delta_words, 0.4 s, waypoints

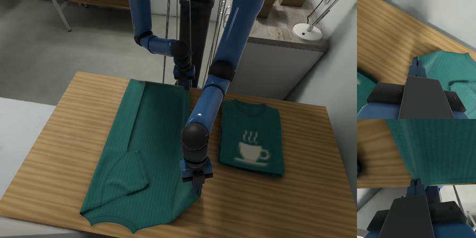R 69 731 624, 20 98 -3, -97 20 15, 5. L 85 660 113, 11 88 -47, -99 4 -17, 3. Base. Camera 787, 3 86 51, 100 -3 0

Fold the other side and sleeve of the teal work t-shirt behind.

R left 19 up 10 away 4 tipnear 1 tipright 5 open 1 L left 35 up 28 away 6 tipnear 1 cw 6 tipright 1 close 3 B500500500
